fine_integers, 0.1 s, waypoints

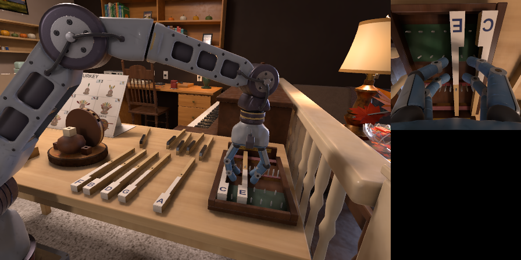R 612 -555 54, 0 0 -100, -7 100 0, 34, tips 18 -21 147, 18 29 148, -18 21 146, -18 -21 146. Camera 77 -564 344, 91 26 -31, 29 -96 3
61190,-55481,5390,-1039,31351,41,3430,1840,-2139,14687,1842,2891,14772,-1842,2066,14622,-1842,-2076,14641

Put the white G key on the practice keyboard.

60024,-51666,9390,-1022,31388,206,3199,1840,-2350,14682,1842,2494,14662,-1842,2339,14620,-1842,-2307,14640
